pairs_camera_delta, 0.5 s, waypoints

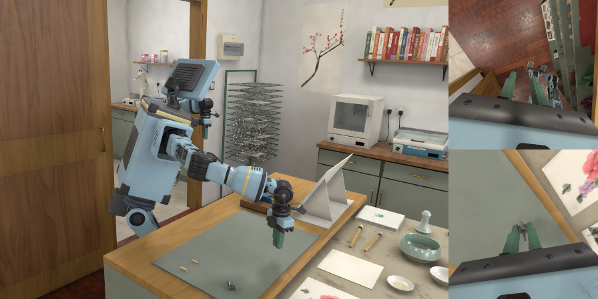R 199 351 1305, -5 96 26, 42 26 -87, 17. L -123 -82 2218, -4 96 26, 33 26 -91, 30. Base. Camera 742, 4 -96 -26

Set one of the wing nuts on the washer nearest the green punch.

R: position x=+31 y=-84 z=+174 rotation rx=+0.0 ry=-0.5 rz=-0.2 grip=-7 | L: position x=+0 y=+0 z=+0 | base forward=+0 left=+0 turn_left=+0.0
